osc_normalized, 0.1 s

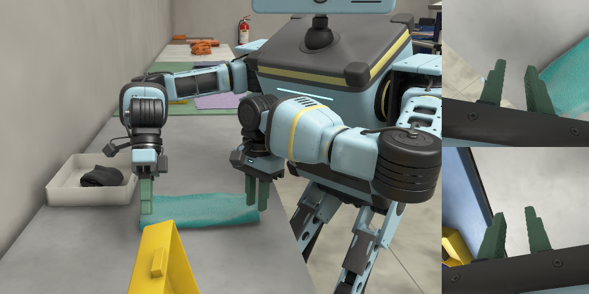R 597 -67 913, 30 39 -87, -53 -69 -49, 25. L 389 55 903, 1 -1 -100, 0 -100 1, 25. Base. Camera 993 617 1330, -62 -70 -34, -75 66 -1

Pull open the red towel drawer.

[0.000, 0.000, 0.000, 0.000, 0.000, 0.000, 0.55, 0.000, 0.000, 0.000, 0.000, 0.000, 0.000, 0.54, -0.020, 0.005, -0.031]
